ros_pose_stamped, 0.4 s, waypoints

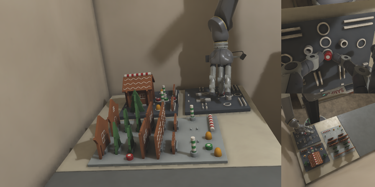R 399 -313 48, 6 20 -98, 28 94 21, 18, tips 0 -22 176, 30 106 171, 0 19 178, -30 106 171. Base. Camera 650 856 446, 9 -95 -30, -99 -5 -13
pose: {position: {x: 0.3990, y: -0.3135, z: 0.0484}, orientation: {x: 0.143, y: 0.984, z: 0.104, w: 0.017}}
gripper: {position: 0.0177}
thumb: {thumb_x: 0.0000, thumb_y: -0.0219, thumb_z: 0.1755}
index: {index_x: 0.0303, index_y: 0.1058, index_z: 0.1710}
middle: {middle_x: 0.0000, middle_y: 0.0191, middle_z: 0.1777}
ring: {ring_x: -0.0303, ring_y: 0.1058, ring_z: 0.1710}
base: {forward: 0.0000, left: 0.0000, turn_left: 0.000}

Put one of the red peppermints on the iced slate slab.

pose: {position: {x: 0.4007, y: -0.3135, z: 0.0435}, orientation: {x: 0.140, y: 0.985, z: 0.103, w: 0.014}}
gripper: {position: 0.0030}
thumb: {thumb_x: 0.0000, thumb_y: -0.0192, thumb_z: 0.1748}
index: {index_x: 0.0303, index_y: 0.1057, index_z: 0.1710}
middle: {middle_x: 0.0000, middle_y: 0.0145, middle_z: 0.1764}
ring: {ring_x: -0.0303, ring_y: 0.1057, ring_z: 0.1710}
base: {forward: -0.0001, left: 0.0000, turn_left: 0.001}
